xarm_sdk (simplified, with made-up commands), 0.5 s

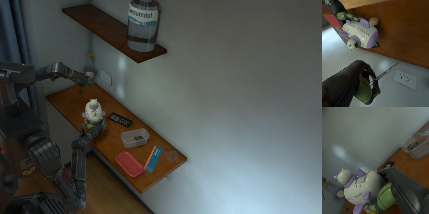R 459 17 80, 45 88 -11, 89 -46 -3, 73, tips 16 3 125, 22 92 126, 4 90 125, -12 85 121, -28 104 102. L 543 201 244, 92 32 -20, -13 75 64, 0, tips 19 -40 106, 19 -56 107, 6 -45 62, -10 -44 55, -23 -42 50. Base. Camera -286 -1063 1271, 61 49 -62, 71 -69 14
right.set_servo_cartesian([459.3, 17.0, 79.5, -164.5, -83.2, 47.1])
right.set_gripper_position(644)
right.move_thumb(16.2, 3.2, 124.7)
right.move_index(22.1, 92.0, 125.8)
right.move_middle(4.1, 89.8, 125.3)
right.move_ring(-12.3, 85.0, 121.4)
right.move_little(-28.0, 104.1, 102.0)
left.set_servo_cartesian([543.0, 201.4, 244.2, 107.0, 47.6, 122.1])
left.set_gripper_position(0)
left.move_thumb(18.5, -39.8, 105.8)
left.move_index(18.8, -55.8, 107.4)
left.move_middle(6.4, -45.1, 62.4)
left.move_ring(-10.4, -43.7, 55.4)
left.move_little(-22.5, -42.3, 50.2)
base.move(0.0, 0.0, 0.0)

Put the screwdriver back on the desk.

right.set_servo_cartesian([459.7, 17.5, 79.6, -164.3, -83.3, 46.9])
right.set_gripper_position(512)
right.move_thumb(20.9, 57.2, 111.7)
right.move_index(20.7, 55.0, 120.8)
right.move_middle(4.5, 69.9, 122.3)
right.move_little(-28.1, 104.8, 101.3)
left.set_servo_cartesian([547.5, 265.8, 133.6, 140.3, 24.0, 143.8])
left.move_thumb(23.5, -65.1, 86.8)
left.move_index(26.9, -26.3, 76.7)
left.move_middle(6.3, -45.1, 62.5)
left.move_ring(-10.7, -44.1, 54.6)
left.move_little(-22.2, -42.3, 50.3)
base.move(0.0, -0.2, 0.0)
